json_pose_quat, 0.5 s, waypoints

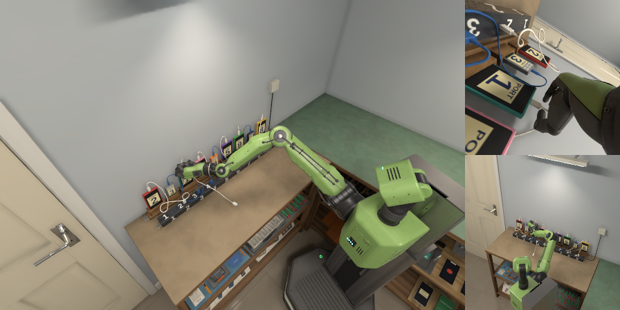R 609 -643 192, 31 -94 -11, 95 32 0, 10, tips 18 29 106, 17 65 108, 7 44 74, -10 40 66. Base. Camera 690 167 1041, -28 -64 -72, -91 42 -3
{"arm": {"position": [0.609, -0.643, 0.192], "rotation": [0.541, 0.438, 0.605, -0.388], "gripper": 0.010, "thumb": [0.018, 0.029, 0.106], "index": [0.017, 0.065, 0.108], "middle": [0.007, 0.044, 0.074], "ring": [-0.010, 0.040, 0.066]}, "base": [0.000, 0.000, 0.000]}

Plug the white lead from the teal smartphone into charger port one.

{"arm": {"position": [0.556, -0.573, 0.232], "rotation": [0.583, 0.441, 0.565, -0.383], "thumb": [0.017, 0.030, 0.106]}}
